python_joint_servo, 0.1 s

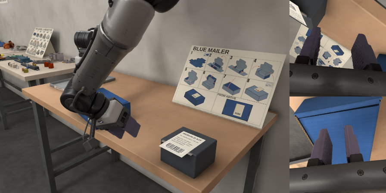R joints 6 25 -60 104 18 -85 -58, 259 -94 138, 0 0 -100, -88 -48 0, 24. L joints 6 54 -67 90 75 -73 -102, 114 340 102, -67 -18 -72, 62 -67 -41, 53. Torso joints 657. Base. Camera 139 912 409, -12 -93 -34, -99 13 0
right.servo_j([0.106, 0.443, -1.056, 1.820, 0.309, -1.478, -1.012])
right.gripper.move(0.024)
left.servo_j([0.098, 0.941, -1.165, 1.567, 1.314, -1.274, -1.774])
left.gripper.move(0.053)
torso.move(0.657)
base.move(0.000, 0.000, 0.000)

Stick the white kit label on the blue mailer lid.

left.servo_j([0.094, 0.932, -1.152, 1.482, 1.401, -1.330, -1.729])
left.gripper.move(0.050)
